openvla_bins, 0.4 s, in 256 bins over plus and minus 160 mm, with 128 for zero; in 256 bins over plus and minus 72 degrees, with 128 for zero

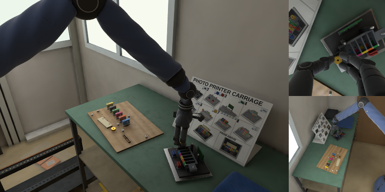R 177 210 1024, 0 89 46, -40 42 -81, 11, tips 0 -18 175, 15 15 176, -15 16 177. Base. Camera 736, -1 -88 -47

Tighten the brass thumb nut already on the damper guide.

130 128 127 128 197 164 1 128 128 128 128 128 128 128 128 128 128 128 128
